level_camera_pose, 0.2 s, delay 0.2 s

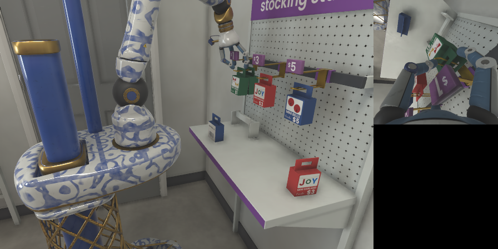R 201 137 998, 27 96 9, 92 -28 28, 61, tips 0 -4 145, 48 28 147, -48 28 147. Base. Camera 461, -1 38 93, 100 2 0
R550534500527596509592472528061t500500500i500500500m500500500 B500500500

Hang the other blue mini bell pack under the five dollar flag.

R540534496527596509592472528061m499499500
